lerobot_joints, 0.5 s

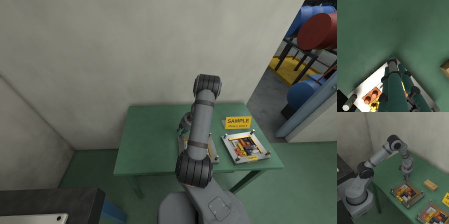R joints -28 45 50 113 47 26 -166, 572 59 904, 14 28 -95, 99 3 16, 25. Torso joints 860. Base. Camera 21 165 1695, 70 -3 -72, -4 -100 0
{"j1.pos": -28.3, "j2.pos": 44.7, "j3.pos": 49.6, "j4.pos": 113.0, "j5.pos": 46.8, "j6.pos": 26.0, "j7.pos": -166.4, "grip.pos": 19, "t1.pos": 859.6, "forward.pos": 0.0, "left.pos": 0.0, "turn_left.pos": 0.0}

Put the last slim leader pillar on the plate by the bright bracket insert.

{"j1.pos": -26.7, "j2.pos": 42.5, "j3.pos": 46.1, "j4.pos": 114.6, "j5.pos": 43.1, "j6.pos": 27.3, "j7.pos": -162.6, "grip.pos": 19, "t1.pos": 859.5, "forward.pos": 0.1, "left.pos": 0.0, "turn_left.pos": 0.0}
